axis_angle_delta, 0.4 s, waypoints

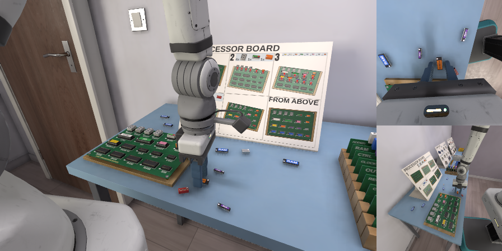R 344 -160 19, -1 0 -100, -99 15 1, 29. Base. Camera -12 -221 324, 88 20 -44, 19 -98 -6

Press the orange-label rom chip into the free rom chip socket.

position: -0.1 0.0 0.0; gripper: 1.2
